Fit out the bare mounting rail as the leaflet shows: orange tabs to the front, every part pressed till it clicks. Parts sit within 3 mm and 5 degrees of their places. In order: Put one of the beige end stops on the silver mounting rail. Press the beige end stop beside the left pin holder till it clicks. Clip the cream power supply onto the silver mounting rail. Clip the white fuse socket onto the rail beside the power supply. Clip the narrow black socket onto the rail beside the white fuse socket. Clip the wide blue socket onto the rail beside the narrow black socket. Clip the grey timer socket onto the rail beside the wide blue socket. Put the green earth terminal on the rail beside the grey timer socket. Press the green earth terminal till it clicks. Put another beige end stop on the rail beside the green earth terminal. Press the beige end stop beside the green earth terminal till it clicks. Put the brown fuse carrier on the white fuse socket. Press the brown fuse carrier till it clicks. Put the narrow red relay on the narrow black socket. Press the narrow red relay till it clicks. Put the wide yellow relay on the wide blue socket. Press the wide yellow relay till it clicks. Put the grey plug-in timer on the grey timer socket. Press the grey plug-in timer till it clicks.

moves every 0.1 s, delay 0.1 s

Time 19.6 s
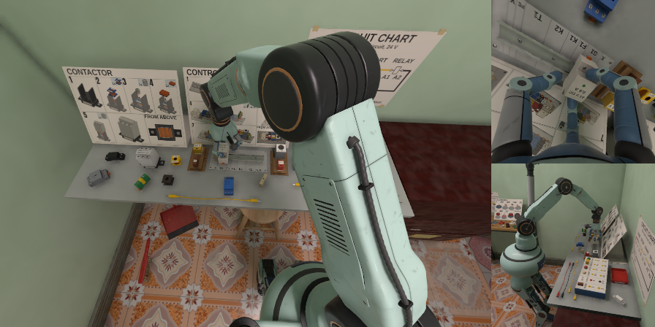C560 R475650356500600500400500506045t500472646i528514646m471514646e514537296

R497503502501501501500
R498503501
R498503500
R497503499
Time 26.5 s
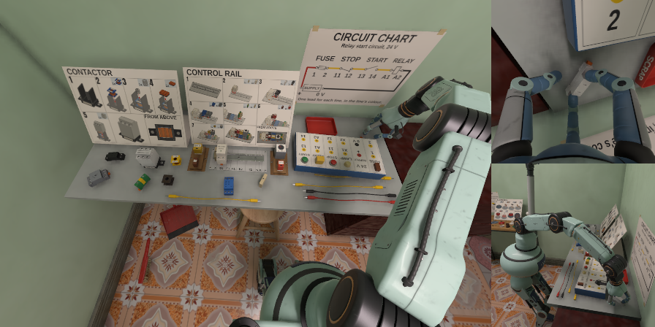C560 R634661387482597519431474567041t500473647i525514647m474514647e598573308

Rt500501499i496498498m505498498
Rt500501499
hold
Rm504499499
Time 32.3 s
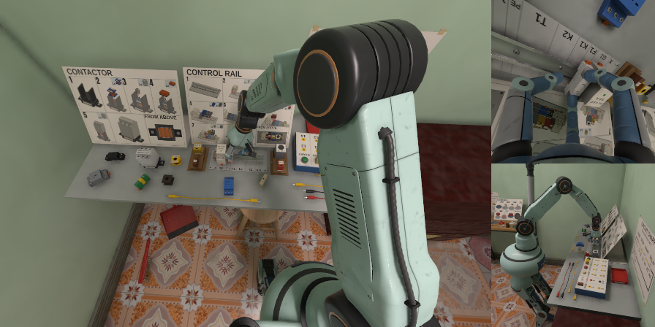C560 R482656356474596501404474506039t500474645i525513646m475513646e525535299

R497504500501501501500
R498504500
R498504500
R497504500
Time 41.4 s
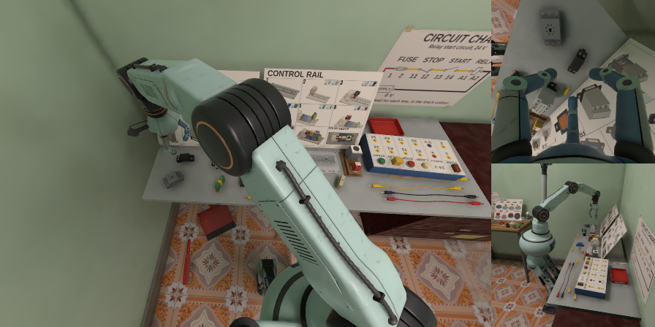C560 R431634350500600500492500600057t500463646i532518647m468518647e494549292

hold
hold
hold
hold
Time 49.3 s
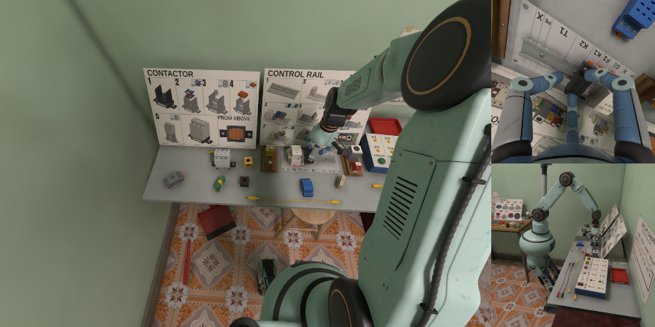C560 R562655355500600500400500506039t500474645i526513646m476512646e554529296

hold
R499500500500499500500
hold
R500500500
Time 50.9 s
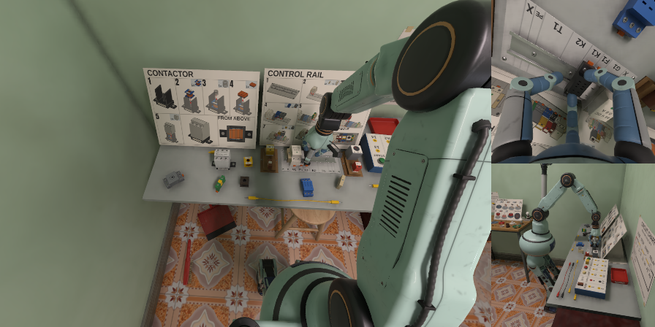C560 R559659355500600501400500504039t500474645i526513646m476512646e553530298

R500506500
R500507500
R500509500
R500511500
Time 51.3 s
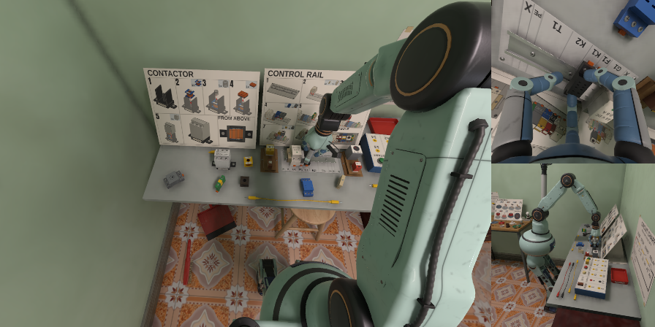C560 R559660355500600502400500504038t500474645i526512645m476511645e554531299

R501511500
hold
R501510500499500499500
hold
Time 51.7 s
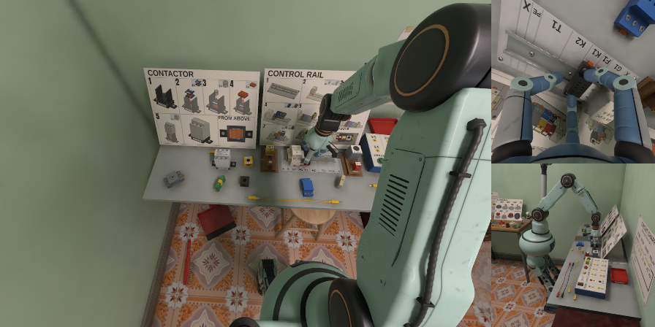C560 R559660356499600502400499504038t500474645i526512644m476511645e554531299

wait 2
Ri494500501
hold
R501508499
R500503500500500499500
R500500500m504501500
R500498501t500497501i499502501m500503501
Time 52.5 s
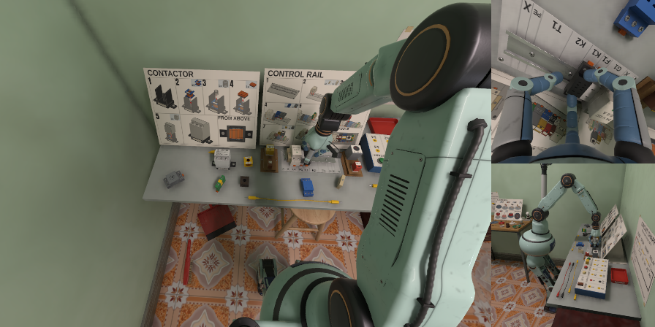C560 R559660355499600501400499504038t500474645i526512645m476511645e554531298

R500496500500501500500t500493501i502505501m496505501
R500493500500503500500t500492501i503505500m494506501
R499486497500508500500i503505500m494505500
R498476494500517499500
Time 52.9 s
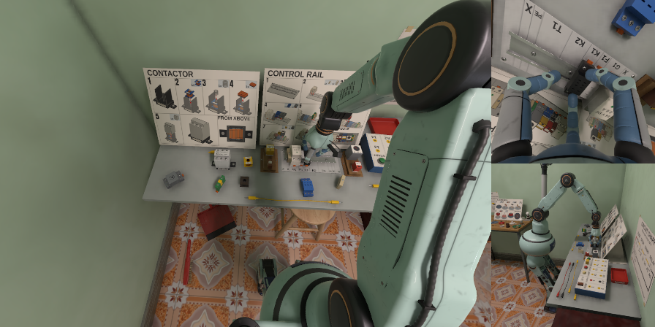C560 R559658355500600501400500506047t500468646i528515646m473515646e553530297

R497471490500526499500t500497500i503502500m497502500
R496474487500532499500
R495481486499537499500
R495492486498538499500
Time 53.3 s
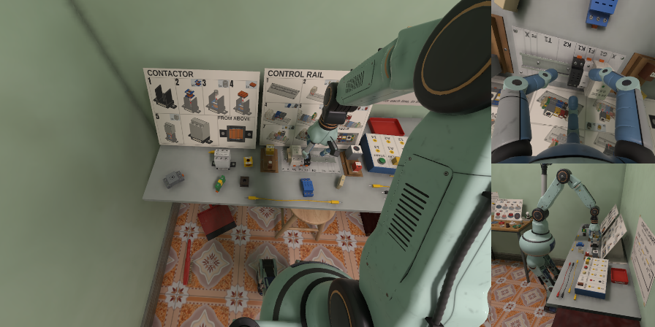C560 R558646350501600502412500547056t500464646i531518646m469518646e551521287

R495498487498539499500
R495500486498540499500
R496500486499539499500
R496500485499539499500
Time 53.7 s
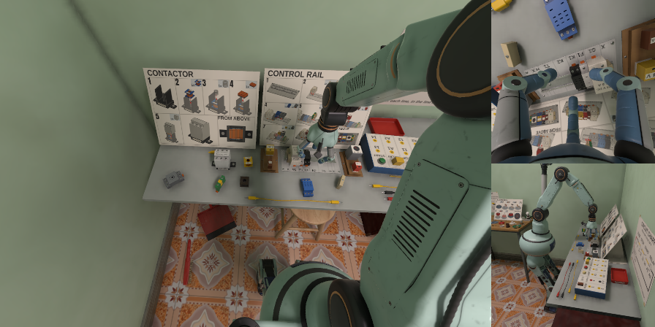C560 R556645344502600498452503588057t500463646i532519646m469518646e550519284

R496500485498539500500
R495500485498539500500
R495500486499539500500
R496501486499539501500
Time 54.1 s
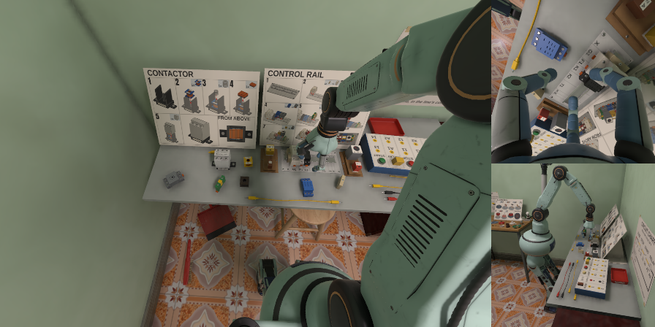C560 R554644338501600495508505600057t500463646i532519646m469518646e550518281

R496500486498539501500
R496500486498539501500
R496500486499539501500
R496500485499539501500
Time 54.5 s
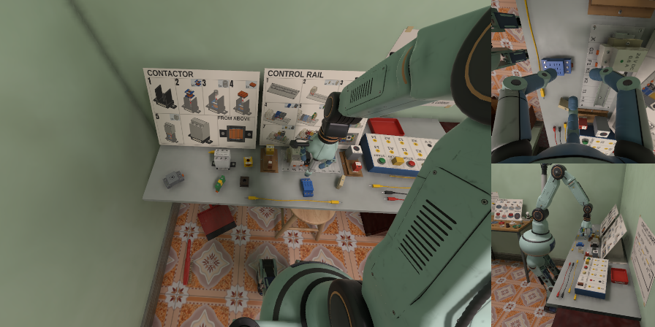C560 R552645332496600494562507578057t500463646i532519646m469518646e550516278

R495501485499539501500
R495503485499539501500
R496508486500535501500
R497516489500530501500
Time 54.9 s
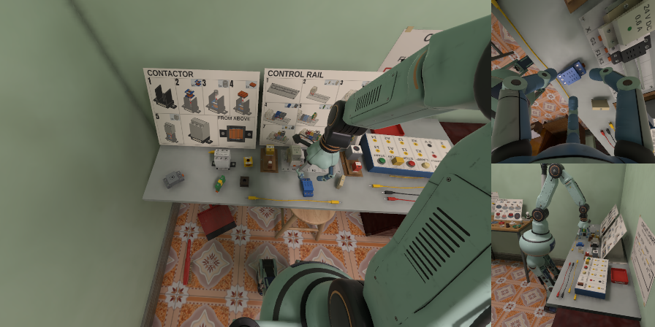C560 R550646325492600497595509531057t500463646i532519646m469518646e550514275

R498519492500523501500
R499515495500514501500
R499508497500506500500
hold
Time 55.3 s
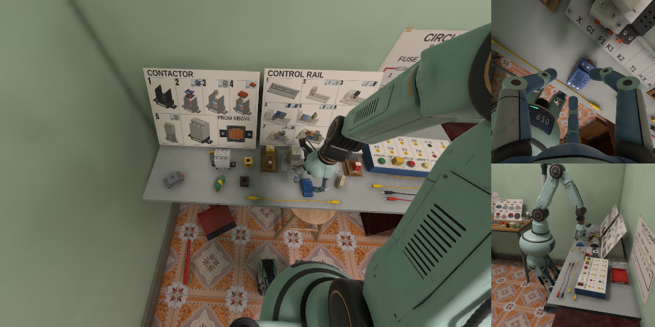C560 R549652322490599500599510503057t500463646i532519646m469518646e551516278

hold
hold
R501504500
R502508499501500501500
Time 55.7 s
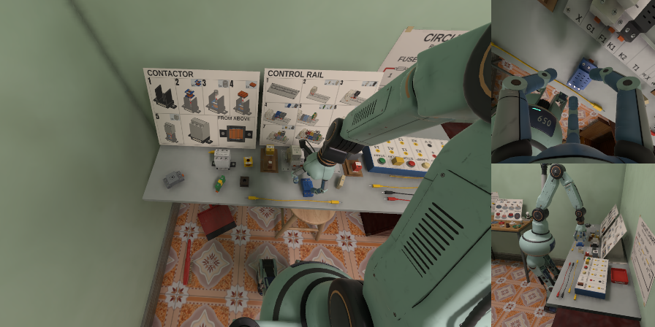C560 R549653322490600500599510502057t500463646i532519646m469518646e551516278

R502511499
R501512499
R500512499
R500510499t500505500i495497500m505497500
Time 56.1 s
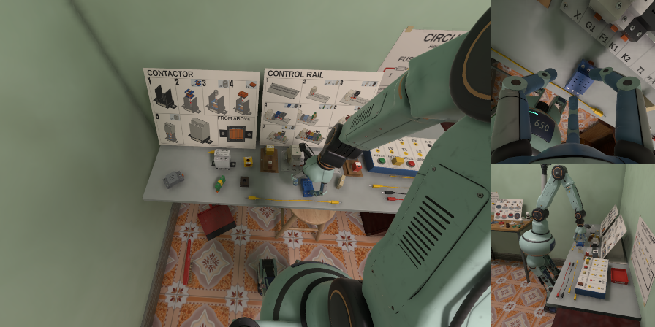C560 R549658322489599501599511502057t500463646i532519646m469518646e552518282

R500507500t500501500i499499500m501499500
R500503500t500504499i495497499m505497499
Rt500504500i496498500m504497500
Rm504498500
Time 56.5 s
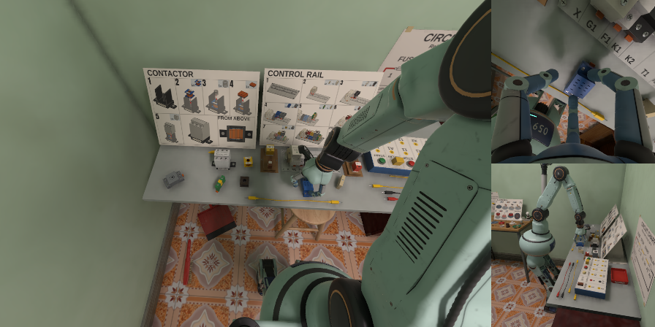C560 R549660322489599501599511502048t500467646i528516646m473516646e552519284

Rt500503501i497498501m503498501
Rt500504500i497498500m501500500
Rt500504500i501500500m499500500
Rt500502499i496498498m504498498
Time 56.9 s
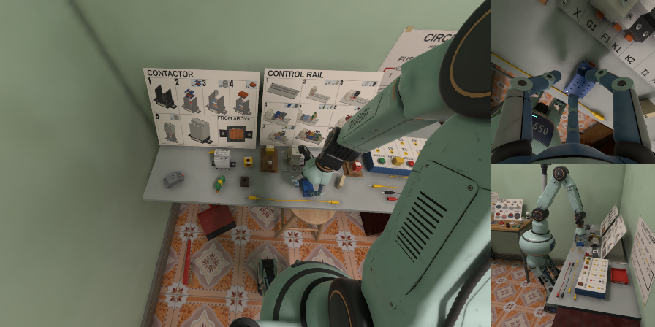C560 R549660322489599501599511502042t500472646i526515647m474515647e552519284

Rt500501499i495498498m506497498
Rt500502499i494497498m507496498
Rm506497499
hold
hold
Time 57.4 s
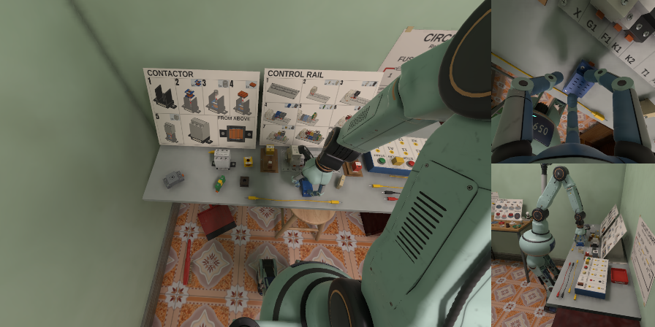C560 R549660322489599501599511502038t500475645i526513646m475512646e552519284

R500497501500498500500
R501491502500495500500
R503479505500487500500
R505469508500478500500
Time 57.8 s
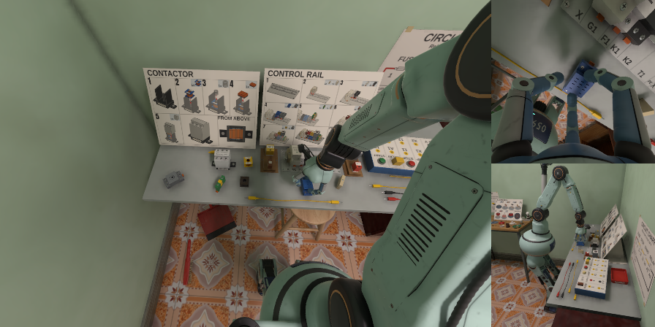C560 R550656323489599500599511512038t500475645i525513646m475512646e552517281

R507467511500470500500
R508471514500464500500
R508481515500461500500
R509491515500461500500
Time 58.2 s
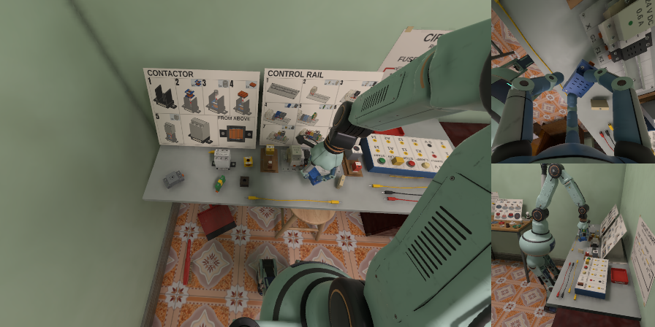C560 R553643328491599495580510559038t500475645i525513646m475512646e552514276

R509498515500462500500
R508500515500462500500
R508500515500461500500
R508500514500461500500
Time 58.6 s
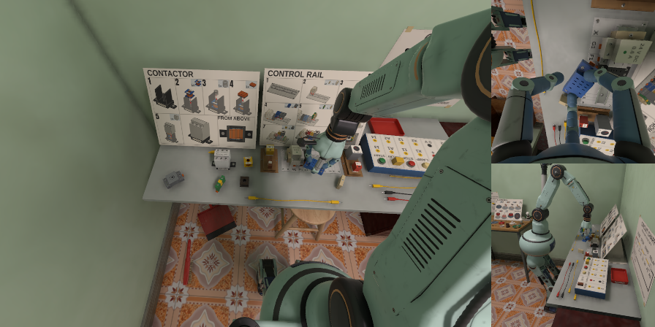C560 R556643333495599491542510590038t500475645i525513646m475512646e552517279

R508500514500461500500
R508500514501461499500
R508500514501461499500
R508500514500461500500
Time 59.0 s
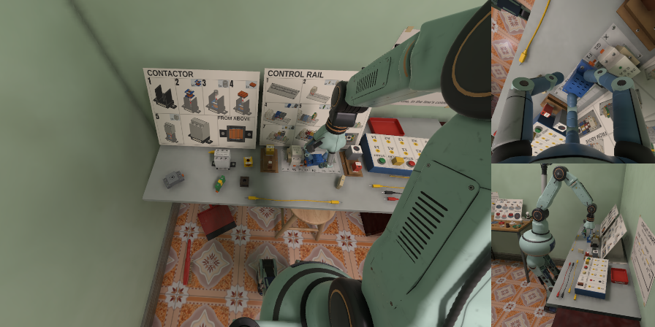C560 R561643340502600491478510597038t500475645i525513646m475512646e552520284

R508500514500460500500
R508500514500461500500
R508500514501461500500
R508500513501462500500
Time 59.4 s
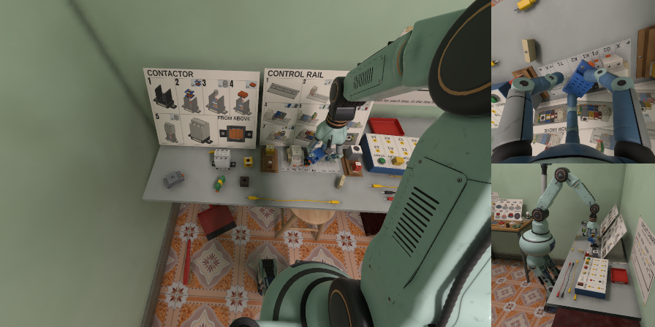C560 R564643346507600493428510569038t500475645i525513646m475512646e553522287

R509500514501461499500
R508501513500462499500
R507506511500467500500
R506513509500474500500
